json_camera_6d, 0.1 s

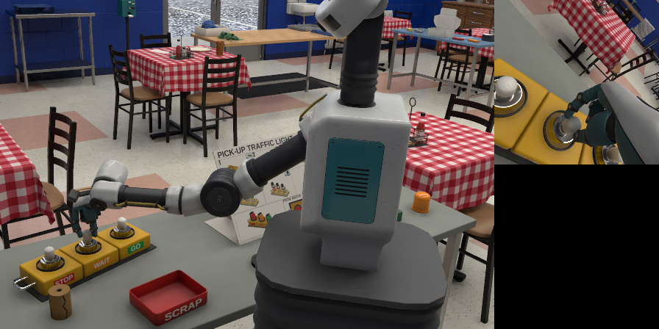R -444 189 1523, -5 93 37, -76 -27 59, 2, tips 0 34 125, 29 57 125, 7 45 70, -10 42 62, -21 41 56. Base. Camera 854, 4 -93 -37
{"arm": {"position": [-0.444, 0.189, 1.523], "rotation": [-0.649, 0.251, -0.719, -0.760, -0.270, 0.592], "gripper": 0.002, "thumb": [0.000, 0.034, 0.125], "index": [0.029, 0.057, 0.125], "middle": [0.007, 0.045, 0.070], "ring": [-0.010, 0.042, 0.062], "little": [-0.021, 0.041, 0.056]}, "base": [0.000, 0.000, 0.000]}

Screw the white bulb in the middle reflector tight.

{"arm": {"position": [-0.444, 0.189, 1.523], "rotation": [-0.647, 0.251, -0.720, -0.761, -0.272, 0.589], "gripper": 0.000, "thumb": [0.012, 0.042, 0.125], "index": [0.024, 0.048, 0.123], "middle": [0.007, 0.045, 0.069], "ring": [-0.010, 0.042, 0.062], "little": [-0.021, 0.041, 0.056]}, "base": [0.000, 0.000, 0.000]}
